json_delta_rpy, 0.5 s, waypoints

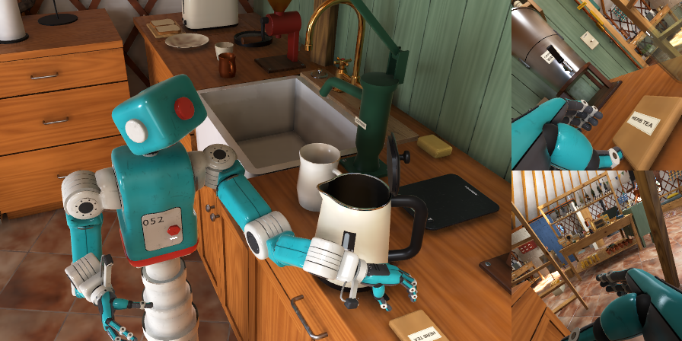R 351 -98 26, 52 83 -18, 84 -54 -4, 63, tips 10 -8 81, 14 69 82, 3 70 83, -8 70 80, -19 69 68. L 514 330 69, 31 40 -86, -24 -85 -48, 35, tips 10 -9 82, 14 -53 83, 3 -53 83, -8 -54 80, -19 -55 72. Camera 948 -125 721, -77 32 -55, 38 93 0

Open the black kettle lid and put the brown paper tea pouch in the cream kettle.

{"right": {"position": {"x": 0.2, "y": 0.0, "z": -1.1}}, "left": {"position": {"x": 16.1, "y": 3.4, "z": -48.5}, "rotation": {"roll": -11.2, "pitch": 6.4, "yaw": -3.3}, "thumb": {"thumb_x": 0.0, "thumb_y": -0.9, "thumb_z": 0.0}, "index": {"index_x": -0.1, "index_y": 0.3, "index_z": 0.1}, "middle": {"middle_x": 0.0, "middle_y": -0.1, "middle_z": 0.0}, "ring": {"ring_x": 0.0, "ring_y": 1.0, "ring_z": 0.0}, "little": {"little_x": 0.0, "little_y": 0.1, "little_z": 0.0}}}
